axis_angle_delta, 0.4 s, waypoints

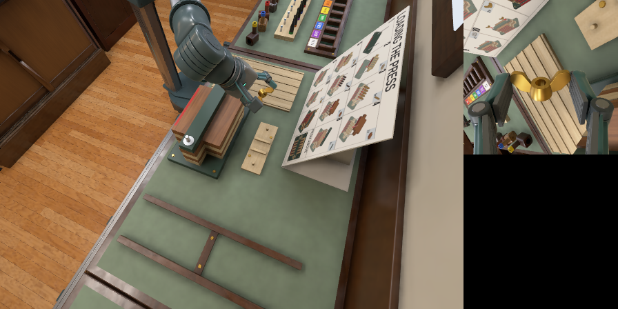R 789 -295 154, 24 60 -76, -22 -73 -65, 56. Base. Camera 1015 -627 580, -34 30 -89, 73 69 -4

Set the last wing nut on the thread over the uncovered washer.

position: -3.4 -12.2 1.3; rotation: -0.05 -0.96 0.29 47.1; gripper: 4.7
base: 0.0 0.0 0.0
